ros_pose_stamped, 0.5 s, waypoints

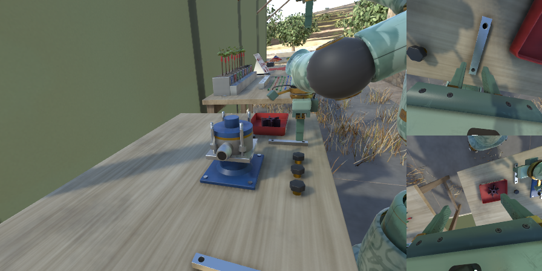R 399 -244 369, 0 0 -100, 0 100 0, 110. L 405 18 37, -1 0 -100, 4 -100 0, 35. Base. Camera 401 707 309, 42 -83 -36, -91 -41 -11
right_pose: {position: {x: 0.3990, y: -0.2440, z: 0.3691}, orientation: {x: 0.000, y: 1.000, z: 0.000, w: 0.000}}
right_gripper: {position: 0.1100}
left_pose: {position: {x: 0.4046, y: 0.0179, z: 0.0372}, orientation: {x: 1.000, y: 0.020, z: -0.003, w: 0.002}}
left_gripper: {position: 0.0347}
base: {forward: 0.0000, left: 0.0000, turn_left: 0.000}

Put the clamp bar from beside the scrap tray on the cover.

right_pose: {position: {x: 0.3990, y: -0.2439, z: 0.3691}, orientation: {x: 0.000, y: 1.000, z: 0.000, w: 0.000}}
left_pose: {position: {x: 0.4049, y: 0.0174, z: 0.0150}, orientation: {x: 1.000, y: 0.019, z: -0.003, w: 0.002}}
base: {forward: 0.0000, left: -0.0001, turn_left: 0.000}
